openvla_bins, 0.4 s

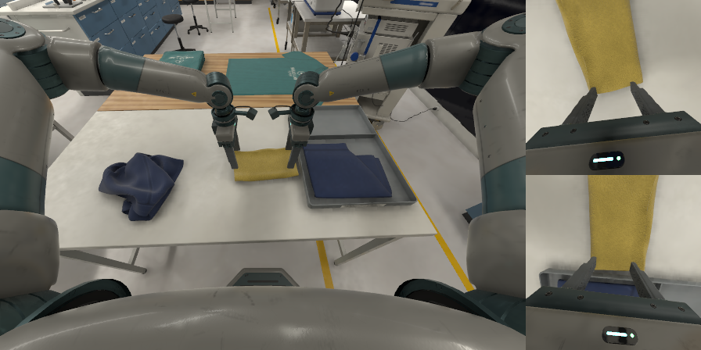R 102 -72 666, -5 57 82, 0 -82 57, 80. L -103 -70 664, 5 57 82, 0 82 -57, 80. Base. Head 0 54. Camera 1384, 0 -58 -82

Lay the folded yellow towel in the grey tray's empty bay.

128 130 126 128 128 128 160 128 129 127 128 128 128 159 128 128 128 128 128
